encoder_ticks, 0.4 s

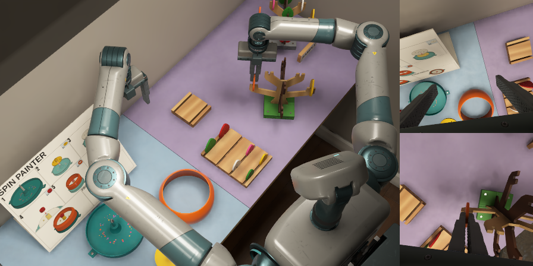R joints 96 54 -94 96 93 -90 -91, 640 -361 178, 0 0 -100, -73 -69 0, 5. L joints 100 15 -82 62 -87 104 -132, 749 101 307, 0 0 -100, 0 -100 0, 128. Torso joints 677. Camera -81 495 1636, 40 -33 -86, -67 -75 -3
3140,2661,980,3140,3109,1027,1008,5,3188,2218,1120,2753,1056,3229,546,128,677

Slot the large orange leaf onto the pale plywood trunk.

3125,2662,978,3141,3099,1040,1009,0,3188,2217,1120,2752,1056,3229,546,128,677
